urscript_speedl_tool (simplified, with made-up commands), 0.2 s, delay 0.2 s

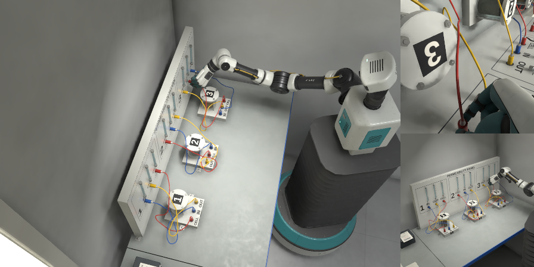R -61 1572 1314, -74 57 36, -23 29 -93, 2, tips 16 36 124, 16 60 125, 7 45 62, -10 43 56, -22 42 51. Base. Camera 1762, -1 85 53, 100 1 0

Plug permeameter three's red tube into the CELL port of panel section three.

speedl(in_tool([-0.007, 0.001, 0.007, 0.00, 0.00, 0.00]), a=5)
rq_move(254)
set_thumb([0.004, 0.026, -0.015])
set_index([0.006, -0.028, -0.015])
set_middle([0.000, 0.000, 0.000])
set_ring([0.000, 0.000, 0.000])
set_little([0.000, 0.000, 0.000])
set_base([0.000, 0.000, 0.00])
